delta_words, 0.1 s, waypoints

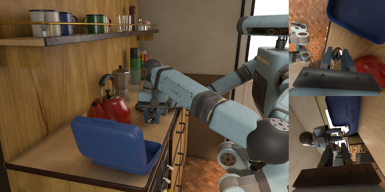R 51 317 870, -26 -10 -96, 0 99 -11, 26. L 27 313 748, 0 100 1, -99 0 16, 27. Camera 1212, 0 29 96, 100 0 0

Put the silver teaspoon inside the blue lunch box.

R right 30 up 20 away 40 tipaway 5 cw 5 tipright 3 open 14 L left 10 near 40 ccw 13 close 27
